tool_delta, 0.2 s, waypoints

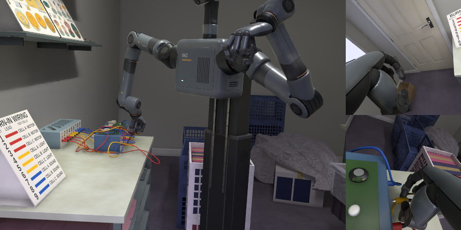R -209 453 2080, -23 97 4, 53 8 84, 0, tips 14 37 108, 25 55 110, 6 45 63, -14 43 57. L 191 10 1060, -17 98 -11, 80 20 56, 10, tips 18 -28 107, 26 -65 109, 6 -44 75, -13 -40 67. Base. Camera 1307, 1 16 99, 100 -4 0

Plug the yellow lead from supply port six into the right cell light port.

R506495502499500503500t505512494i499486491m500500500r500500500 L500500500500500500501t500500499i500499500m500500500r500499500 B500500500
